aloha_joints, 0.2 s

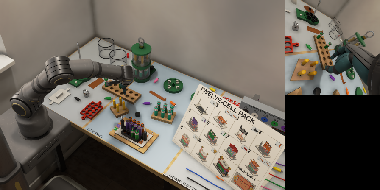R joints 78 37 48 102 13 40 -83, 458 -186 943, 0 0 -100, 81 58 0, 15, tips 12 20 104, 12 60 105, 5 36 62. Torso joints 566. Base. Camera -459 -913 2029, 60 40 -69, 56 -83 0
[1.355, 0.647, 0.843, 1.787, 0.226, 0.707, -1.450, 0.19, 0.012, 0.020, 0.104, 0.012, 0.060, 0.105, 0.005, 0.036, 0.062, 0.566, 0.000, 0.000, 0.000]

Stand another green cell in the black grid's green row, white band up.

[1.112, 0.647, 0.783, 1.750, 0.212, 0.579, -1.234, 0.19, 0.013, 0.020, 0.104, 0.012, 0.060, 0.105, 0.005, 0.037, 0.063, 0.566, 0.000, 0.000, 0.000]
